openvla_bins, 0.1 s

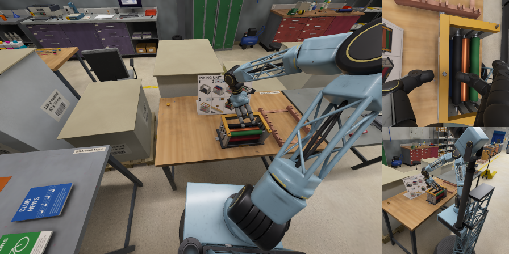R 338 -84 851, 39 68 62, 7 65 -76, 45, tips 0 -36 157, 30 111 167, 0 32 159, -30 115 165. Base. Head 3 52. Camera 768, 0 -62 -79

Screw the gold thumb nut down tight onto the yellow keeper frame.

128 125 125 133 118 136 78 128 129 128 128 130 126 128 128 128 128 129 127 128 128 128 128 128
